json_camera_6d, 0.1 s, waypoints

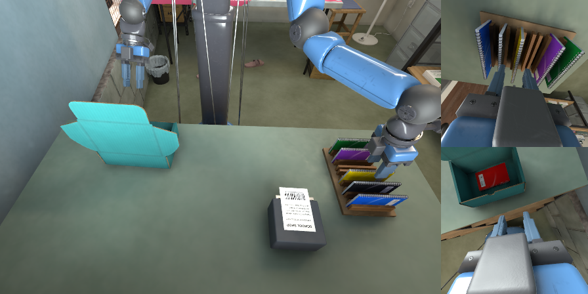R -305 -220 759, -12 94 31, -98 -16 10, 38. L 428 53 591, 20 60 77, 4 -79 61, 40. Base. Camera 1455, 1 -60 -80
{"right": {"position": [-0.305, -0.220, 0.759], "rotation": [-0.148, 0.293, -0.945, -0.982, -0.159, 0.105], "gripper": 0.038}, "left": {"position": [0.428, 0.053, 0.591], "rotation": [-0.980, 0.087, 0.182, 0.042, -0.794, 0.607], "gripper": 0.040}, "base": [0.000, 0.000, 0.000]}

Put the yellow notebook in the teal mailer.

{"right": {"position": [-0.305, -0.220, 0.760], "rotation": [-0.141, 0.294, -0.945, -0.983, -0.156, 0.098], "gripper": 0.038}, "left": {"position": [0.428, 0.071, 0.624], "rotation": [-0.979, 0.085, 0.183, 0.044, -0.794, 0.606], "gripper": 0.024}, "base": [0.000, -0.001, 0.000]}
